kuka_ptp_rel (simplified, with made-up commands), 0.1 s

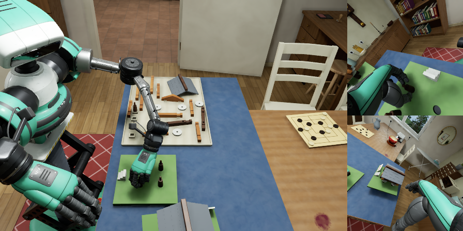R joints -2 86 54 105 90 -100 12, 378 -461 400, 0 0 -100, 100 0 0, 96, tips 15 -12 123, 21 106 124, 4 106 125, -13 107 122, -28 104 102. L joints 85 11 -94 75 115 -57 -59, 433 -128 57, -1 -3 -100, 36 93 -3, 28, tips 15 -26 124, 23 -69 126, 6 -68 125, -10 -41 66, -21 -39 59. Torso joints 288. Base. Camera 621 -741 915, -8 76 -64, 99 13 3

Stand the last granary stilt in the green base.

R: PTP_REL {A1 0.03, A2 0.08, A3 0.02, A4 -0.03, A5 0.05, A6 -0.02, A7 0.03}
L: PTP_REL {A1 2.54, A2 1.93, A3 0.09, A4 2.59, A5 1.68, A6 -0.91, A7 0.87}
